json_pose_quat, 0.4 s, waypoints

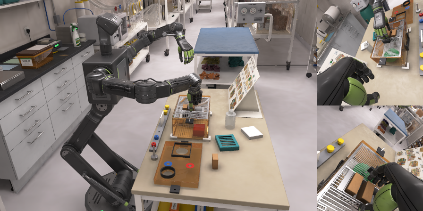R 492 -27 959, -1 3 -100, 0 100 3, 57, tips 15 11 124, 21 83 125, 4 83 125, -13 82 121, -27 85 110. L 414 308 1113, 0 0 -100, -64 77 0, 31, tips 15 -24 125, 21 -70 126, 4 -70 125, -12 -70 122, -28 -73 109. Base. Camera 608 -1460 1665, -19 88 -44, 98 18 -5
{"right": {"position": [0.492, -0.027, 0.959], "rotation": [0.005, 0.001, -1.000, -0.015], "gripper": 0.057, "thumb": [0.015, 0.011, 0.124], "index": [0.021, 0.083, 0.125], "middle": [0.004, 0.083, 0.125], "ring": [-0.013, 0.082, 0.121], "little": [-0.027, 0.085, 0.110]}, "left": {"position": [0.414, 0.308, 1.113], "rotation": [0.000, -0.339, 0.941, 0.000], "gripper": 0.031, "thumb": [0.015, -0.024, 0.125], "index": [0.021, -0.070, 0.126], "middle": [0.004, -0.070, 0.125], "ring": [-0.012, -0.070, 0.122], "little": [-0.028, -0.073, 0.109]}, "base": [0.000, 0.000, 0.000]}

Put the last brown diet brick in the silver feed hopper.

{"right": {"position": [0.498, -0.041, 1.000], "rotation": [0.005, -0.061, -0.998, -0.014], "gripper": 0.059, "thumb": [0.015, 0.009, 0.124], "index": [0.021, 0.085, 0.125], "middle": [0.004, 0.085, 0.125], "ring": [-0.013, 0.086, 0.121], "little": [-0.027, 0.088, 0.110]}, "left": {"rotation": [0.000, -0.339, 0.941, 0.001], "index": [0.021, -0.069, 0.126]}}
